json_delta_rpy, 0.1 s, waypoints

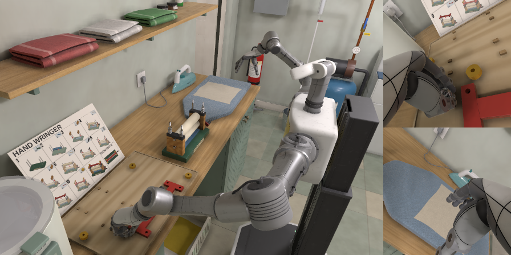R 412 -533 1106, 0 0 -100, 100 0 0, 104, tips 9 -10 133, 25 112 135, 7 113 135, -11 113 131. L 582 588 891, 5 1 -100, -97 -23 -5, 8, tips 17 -39 134, 26 -62 136, 7 -64 135, -11 -44 67. Base. Camera 164 1111 1747, 28 -79 -54, -93 -35 3

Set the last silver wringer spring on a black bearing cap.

{"right": {"position": {"x": -0.2, "y": -0.4, "z": -0.1}, "rotation": {"roll": 0.0, "pitch": -0.1, "yaw": 0.0}}, "left": {"position": {"x": 0.7, "y": -11.8, "z": 37.9}, "rotation": {"roll": 0.2, "pitch": 0.3, "yaw": -0.5}, "grip": 0.00, "thumb": {"thumb_x": 1.2, "thumb_y": -15.1, "thumb_z": -5.0}, "index": {"index_x": -1.9, "index_y": 10.0, "index_z": -3.3}, "middle": {"middle_x": -0.2, "middle_y": 7.0, "middle_z": -2.8}, "ring": {"ring_x": 0.0, "ring_y": -1.0, "ring_z": -4.1}}, "base": {"forward": 0.0, "left": -0.5, "turn_left": 0.0}}
